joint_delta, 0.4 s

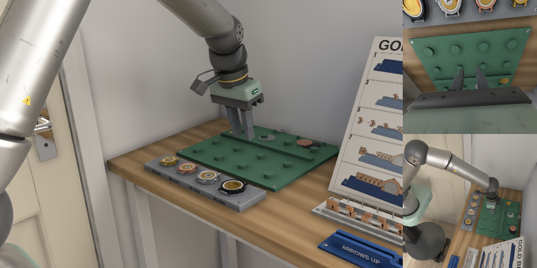R joints 1 31 11 94 -10 46 15, 616 72 61, 17 0 -99, 0 100 0, 27. Torso joints 487. Camera -36 -548 404, 61 71 -35, 73 -67 -9

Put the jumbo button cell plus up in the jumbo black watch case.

R463598473351467450523500
